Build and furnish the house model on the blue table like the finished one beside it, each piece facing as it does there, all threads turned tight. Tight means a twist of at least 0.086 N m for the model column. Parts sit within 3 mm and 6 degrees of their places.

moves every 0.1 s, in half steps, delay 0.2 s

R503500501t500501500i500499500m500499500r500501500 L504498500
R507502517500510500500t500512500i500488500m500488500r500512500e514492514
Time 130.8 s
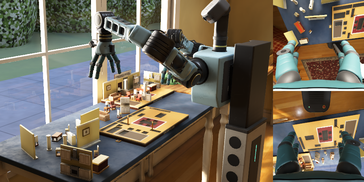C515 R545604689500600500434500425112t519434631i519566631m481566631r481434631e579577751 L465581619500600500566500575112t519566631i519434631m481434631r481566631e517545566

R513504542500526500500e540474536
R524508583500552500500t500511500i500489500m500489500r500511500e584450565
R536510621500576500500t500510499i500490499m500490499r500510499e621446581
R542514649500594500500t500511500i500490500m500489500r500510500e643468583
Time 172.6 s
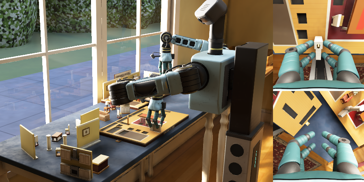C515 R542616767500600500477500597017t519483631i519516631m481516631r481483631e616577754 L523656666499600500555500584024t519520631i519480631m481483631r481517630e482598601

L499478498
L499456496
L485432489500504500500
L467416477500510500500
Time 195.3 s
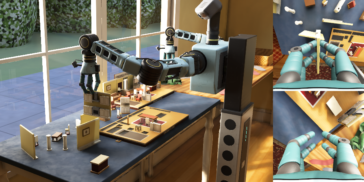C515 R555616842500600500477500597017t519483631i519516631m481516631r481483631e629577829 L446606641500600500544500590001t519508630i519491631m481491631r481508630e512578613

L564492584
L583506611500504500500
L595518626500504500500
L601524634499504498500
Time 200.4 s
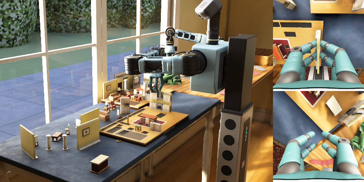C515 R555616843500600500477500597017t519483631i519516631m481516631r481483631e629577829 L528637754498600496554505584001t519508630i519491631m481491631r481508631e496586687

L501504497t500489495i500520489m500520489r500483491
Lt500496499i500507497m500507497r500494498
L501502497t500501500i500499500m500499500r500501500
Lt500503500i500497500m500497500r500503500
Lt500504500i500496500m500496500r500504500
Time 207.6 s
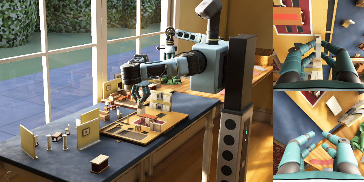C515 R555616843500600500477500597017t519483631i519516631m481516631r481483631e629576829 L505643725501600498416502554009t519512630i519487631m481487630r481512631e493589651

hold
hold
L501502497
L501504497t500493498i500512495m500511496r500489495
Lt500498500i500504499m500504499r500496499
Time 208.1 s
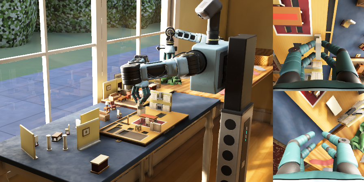C515 R555616843500600500477500597017t519483631i519516631m481516631r481483631e629576829 L505643725501600499416501554009t519512630i519487631m481487630r481512631e493589651

Lt500501500i500499500m500499500r500501500
Lt500503500i500497500m500497500r500503500
Li500497500m500497500r500503500
Lt500502500
Lt500502500i500498500r500503500
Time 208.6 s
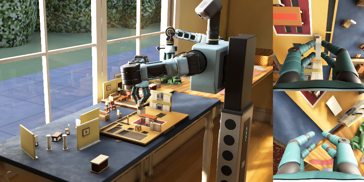C515 R555616843500600500477500597017t519483631i519516631m481516631r481483631e629576829 L506644725501600498416501554014t519514631i519485631m481484631r481514631e493589651

Lt500502500
L502496499t500502500m500499500r500502500
L502478499i500499500
L497458499500498500500r500501500
L483446500500482500500
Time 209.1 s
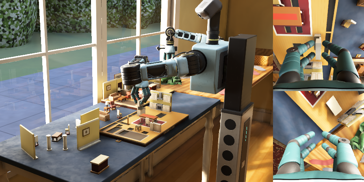C515 R555616843500600500477500597017t519483631i519516631m481516631r481483631e629576829 L506643725501600498416501554019t519517631i519483631m481483631r481517631e493589651

L462450502500462500500
L431474506501432502500
L404502508501406502500i500502500m500501500r500499500
L387528509501388502500t500497499i500507498m500506498r500494498
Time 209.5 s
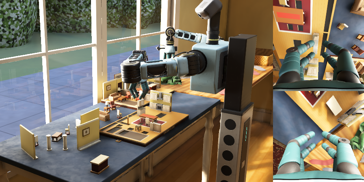C515 R555616843500600500477500597017t519483631i519516631m481516631r481483631e629576829 L500635726501600499407501538020t519518631i519482631m481482631r481518631e492586651

L381542509501382504500t500501500i500501500m500501500r500499500
L389550508501390504500t500496499i500506498m500506498r500494498
L405554506501406504500t500501501i500499501m500498501r500502501
L434552503501434504500t500497499i500505498m500504499r500496499
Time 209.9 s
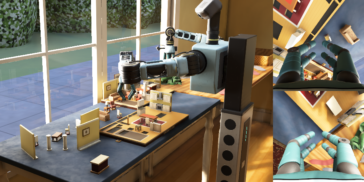C515 R555616843500600500477500597017t519483631i519516631m481516631r481483631e629576829 L481641728501600499403501475015t519517630i519486631m481485630r481515630e492588652

L461546500501460504500t500501501i500497501m500498501r500502501
L483532500m500498501
Lt500501501
hold
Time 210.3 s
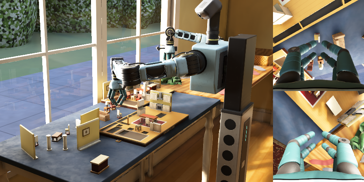C515 R555616843500600500477500597017t519483631i519516631m481516631r481483631e629576829 L472649729500600500415500447014t519516631i519486631m481486630r481514630e493591655

hold
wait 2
L502520499
L500536500
L500546500
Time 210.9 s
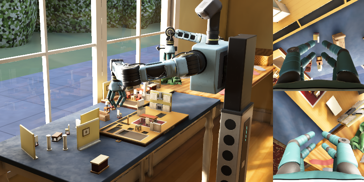C515 R555616843500600500477500597017t519483631i519516631m481516631r481483631e629576829 L472650729500600500415500447016t519516631i519484631m481484631r481515631e493592655

L499540498
L501528497
hold
hold
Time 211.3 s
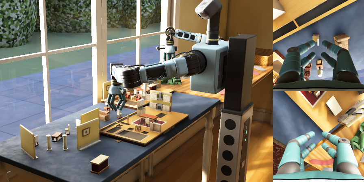C515 R555616843500600500477500597017t519483631i519516631m481516631r481483631e629576829 L472657729500600500415500447016t519516631i519484631m481484631r481515631e493594655

Lt500495500i500505500m500505500r500496500
hold
Lt500495500i500505500m500505500r500496500
Lt500494500i500505500m500505500r500496500
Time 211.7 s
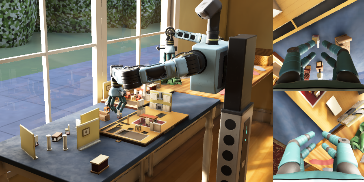C515 R555616843500600500477500597017t519483631i519516631m481516631r481483631e629576829 L472658729500600500415500447013t519514631i519486631m481486631r481514631e493595655

Lt500495500i500505500m500505500r500496500
Lt500494500i500505500m500505500r500496500
Lt500500499i500501500m500505500r500496500
Lt500500499i500500499r500496500
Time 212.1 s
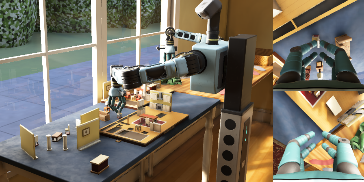C515 R555616843500600500477500597017t519483631i519516631m481516631r481483631e629576829 L472658729500600500415500447003t519509632i519490632m481491631r481510631e493595655

Lt500496498i500506498m500503499r500498499
Lt500491497i500512495m500508496r500492496
Lt500487495i500517492m500514492r500487493
Li500518491m500515491r500485492
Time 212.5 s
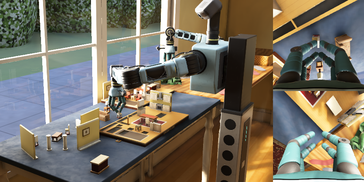C515 R555616843500600500477500597017t519483631i519516631m481516631r481483631e629576829 L472658729500600500415500447002t519508631i519490632m481494631r481508631e493595655

Lt500488495i500519491m500514492
hold
Li500518491
hold
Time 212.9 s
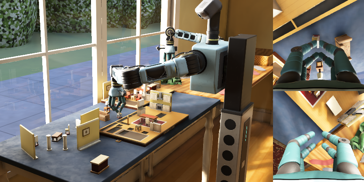C515 R555616843500600500477500597017t519483631i519516631m481516631r481483631e629576829 L472658729500600500415500447000t519507631i519491632m481495630r481506630e493595655

hold
L501490497
L503480497500498500500
L514462481500494500500
L527446461500488500500e501476459
L551436428501478497500e508468423
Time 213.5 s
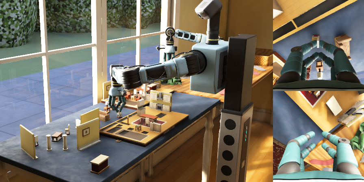C515 R555616843500600500477500597017t519483631i519516631m481516631r481483631e629576829 L472656729500600500415500447000t519507631i519491632m481495630r481506630e493594654

L570436401501468497500
L588440381501462497500
L593448372501460497500
L592462375500460496500
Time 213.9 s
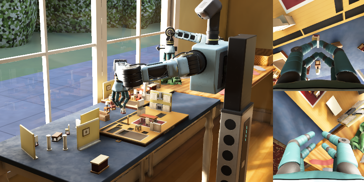C515 R555616843500600500477500597017t519483631i519516631m481516631r481483631e629577829 L480646717500600501423500436000t519507631i519491632m481495630r481506630e496589638

L585476384500462494500
L571502407498470494500
L552524432499478496500
L531548460
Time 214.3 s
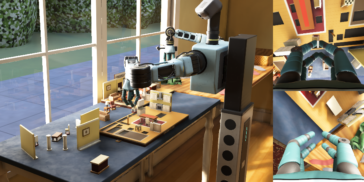C515 R555616842500600500477500597017t519483631i519516631m481516631r481483631e629577829 L495640698500600502439502421000t519507631i519491632m481495630r481506630e507584619

L515560479499494498500
L505554491
L503538497
L502522499
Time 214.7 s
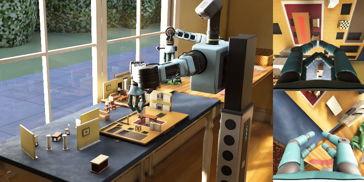C515 R555616842500600500477500597017t519483631i519516631m481516631r481483631e629577829 L500648691501600502445502417000t519506631i519491632m481495630r481506630e510584615

hold
L502504499
hold
hold
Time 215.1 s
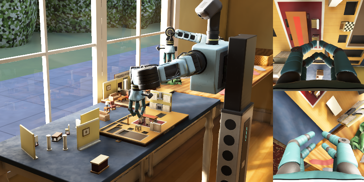C515 R555616842500600500477500597017t519483631i519516631m481516631r481483631e629577829 L500652691502600502445502417000t519506631i519491632m481495630r481506630e510585615

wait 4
L502500499
hold
hold
L500502500
L500504500
L500506500
L502506499
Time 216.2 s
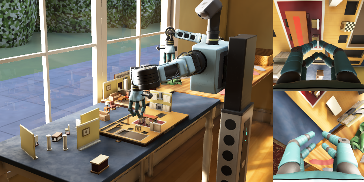C515 R555616842500600500477500597017t519483631i519516631m481516631r481483631e629577829 L500652691502600502445502417000t519506631i519491632m481495630r481506630e510585615

L502506499
L502506499
hold
hold
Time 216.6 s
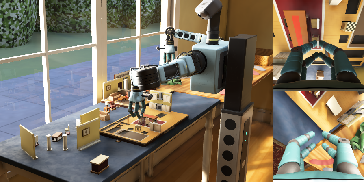C515 R555616842500600500477500597017t519483631i519516631m481516631r481483631e629577829 L500653691502600502445502417000t519506631i519491632m481495630r481506630e510586615

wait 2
L501504497
L501506497t500492496i500515493m500510495r500490495
L501506497t500497499i500505498m500504498r500496498
Lt500501500i500499500m500499500r500501500
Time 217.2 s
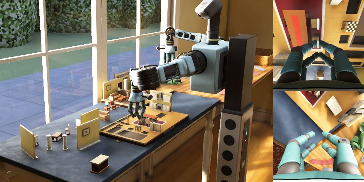C515 R555616842500600500477500597017t519483631i519516631m481516631r481483631e629577829 L500654691502600502445502417000t519507631i519491632m481495630r481506630e510586615

Lt500503500i500497500m500497500r500503500
Lt500505500i500495500m500495500r500505500
Lt500507499i500494499m500493500r500505500
L502500499i500497500
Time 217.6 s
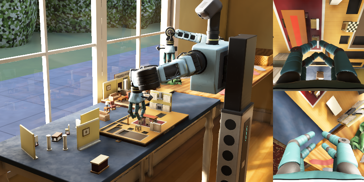C515 R555616842500600500477500597017t519483631i519516631m481516631r481483631e629577829 L500655691502600502445502417004t519509631i519489632m481493631r481509630e510586615

Lt500503500r500503501
L502496499i500501500
L502480499
L500460500500502500500m500499500r500501500
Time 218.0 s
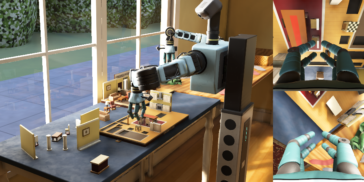C515 R555616842500600500477500597017t519483631i519516631m481516631r481483631e629577829 L500655691502600502445502417014t519515631i519485632m481487631r481513631e510586615

L486440501500516500500
L467428503501536502500
L439436505501568502500
L415450508501594502500t500502500i500498500m500497501r500503500
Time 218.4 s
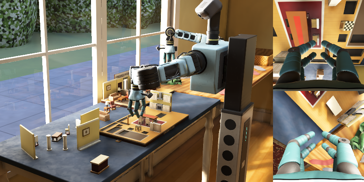C515 R555616842500600500477500597017t519483631i519516631m481516631r481483631e629577829 L499648691502600502441502419014t519515631i519485631m481486631r481514631e510584615

L399470510501612502500
L390482511501620504500m500498500r500502500e468498539
L390490511500624504500m500499500e468500543
L390492510500624504500
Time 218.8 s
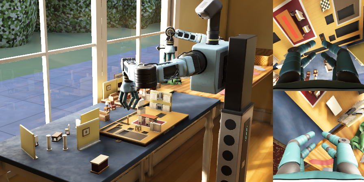C515 R555616842500600500477500597017t519483631i519516631m481516631r481483631e629577829 L485640693502600502409503459016t519516631i519484631m481484631r481516631e506584619

L390494510500626504500
L390494510501624504500
L389494512501624504500
L390496511501624504500
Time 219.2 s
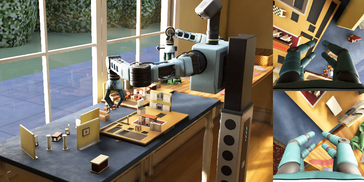C515 R555616842500600500477500597017t519483631i519516631m481516631r481483631e629577829 L466639695502600501404502529017t519517631i519484631m481484631r481516631e501585627

L392504511500622504500
L399514510500616504500
L415534508500596504500
L435552504500574504500
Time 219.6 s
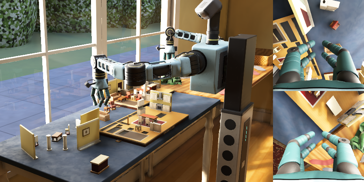C515 R555616842500600500477500597017t519483631i519516631m481516631r481483631e629577829 L448639697502600501446501584017t519517631i519484631m481484631r481516631e495586639

L462558502500544504500
L482552499500522504500
L495534498
hold
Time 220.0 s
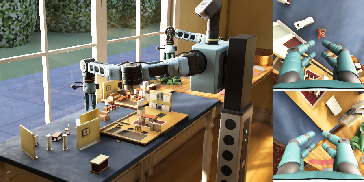C515 R555616842500600500477500597017t519483631i519516631m481516631r481483631e629577829 L438646698501600500483500598017t519517631i519484631m481484631r481516631e494588646

hold
hold
hold
L502518499
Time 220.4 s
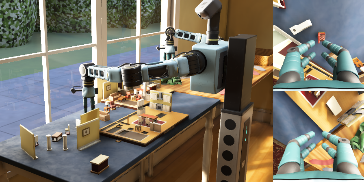C515 R555616842500600500477500597017t519483631i519516631m481516631r481483631e629577829 L437650698500600500484500599017t519517631i519484631m481484631r481516631e494589646

L502536499
L501546497
L501542497
L501526497
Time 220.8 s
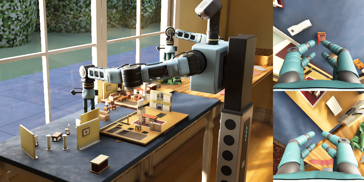C515 R555616842500600500477500597017t519483631i519516631m481516631r481483631e629577829 L437654698500600500484500599017t519517631i519484631m481484631r481516631e494591646

hold
hold
Lt500495500i500506500m500505500r500495500
hold
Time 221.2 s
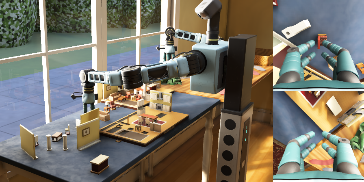C515 R555616842500600500477500597017t519483631i519516631m481516631r481483631e629577829 L437658698500600500484500599017t519517631i519484631m481484631r481516631e494592647

Lt500495500i500506500m500505500r500495500
Lt500495500i500506500m500505500r500495500
Lt500495500i500506500m500505500r500495500
Lt500495500i500506500m500505500r500495500
Lt500500499i500501499m500505500r500495500
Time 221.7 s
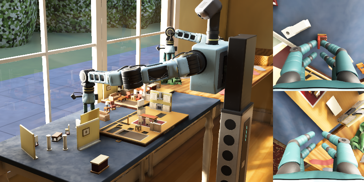C515 R555616842500600500477500597017t519483631i519516631m481516631r481483631e629577829 L437658698500600500484500599005t519511631i519490632m481489631r481511631e494592647

L502500499t500497499i500506498m500503499r500498499
Lt500492496i500512494m500508496r500492496
Lt500488495i500518492m500513493r500487493
Lt500488494i500519490m500514492r500485492
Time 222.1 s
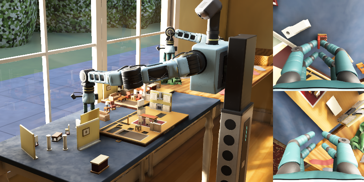C515 R555616842500600500477500597017t519483631i519516631m481516631r481483631e629577829 L437658698500600500484500599003t519510632i519491632m481493631r481507631e494592647

hold
Li500518491
Lt500489495
hold
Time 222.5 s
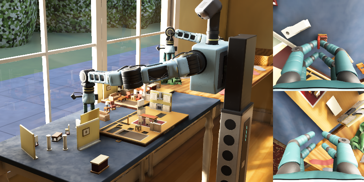C515 R555616842500600500477500597017t519483631i519516631m481516631r481483631e629577829 L437658698500600500484500599000t519509631i519492632m481495630r481506630e494592647

hold
L502474499
L502444499
L502406499
L501380497
L504370499
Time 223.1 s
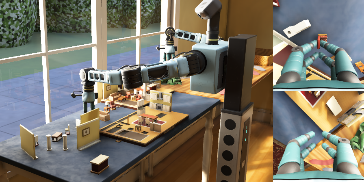C515 R555616842500600500477500597017t519483631i519516631m481516631r481483631e629577829 L437653698500600500484500599000t519509631i519492632m481495630r481506630e494590646

L502372499
L504392499e495458509
L502416499e496464510
L502448499
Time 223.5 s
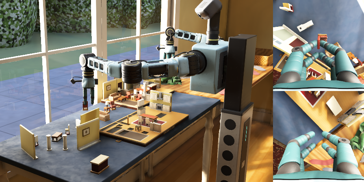C515 R555616842500600500477500597017t519483631i519516631m481516631r481483631e629577829 L437632698499600500484500599000t519509631i519492632m481495630r481506630e493583645

L502474499
hold
hold
hold
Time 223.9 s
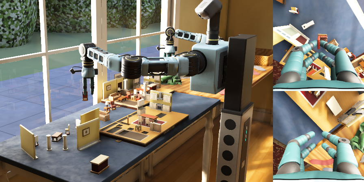C515 R555616842500600500477500597017t519483631i519516631m481516631r481483631e629577829 L437623698500600500484500599000t519509631i519492632m481495630r481506630e493580646

B497502500
B487507500
B474513500
B461520500
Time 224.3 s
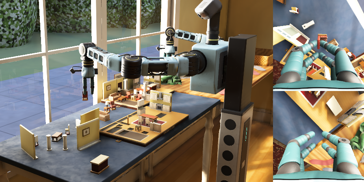C515 R556616842500600499477501597017t519483631i519516631m481516631r481483631e630577827 L438624697500600499484501599000t519509631i519492632m481495630r481506630e494580644

B451524500
B446527500
B446527500
B451525500
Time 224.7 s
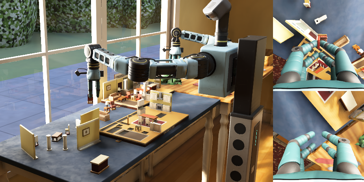C515 R567615822500600500477500597017t519483631i519516631m481516631r481483631e641576809 L449623677500600500484500599000t519509631i519492632m481495630r481506630e505580625

B459521500
B471515500
L500500504500500500500 B485508500
hold
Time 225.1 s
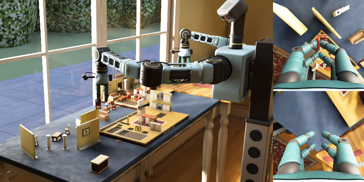C515 R577615804500600500477500597017t519483631i519516631m481516631r481483631e650577792 L459623660500600500484500599000t519509631i519492632m481495630r481506630e514580609

hold
hold
L505496496
hold
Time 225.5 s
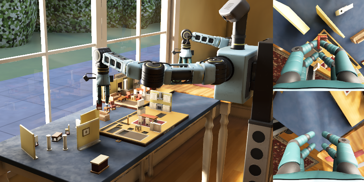C515 R576616805501600499477501597017t519483631i519516631m481516631r481483631e651577791 L458624660500600500484500599000t519509631i519492632m481495630r481506630e515580608

hold
hold
hold
hold
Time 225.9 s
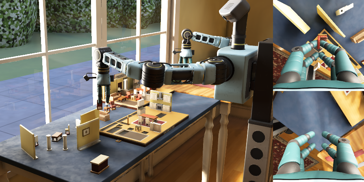C515 R577616804500600500477500597017t519483631i519516631m481516631r481483631e651577791 L459623659500600500484500599000t519509631i519492632m481495630r481506630e515580608

hold
Lt500489496i500519490
hold
hold
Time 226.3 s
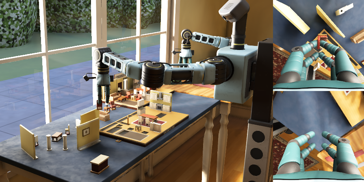C515 R577616804500600500477500597017t519483631i519516631m481516631r481483631e651577791 L459623659500600500484500599000t519509631i519492632m481495630r481506630e515580608

L506492500500494500500
L513482499500484500500
L529482501500464500500
L545492504502440499500
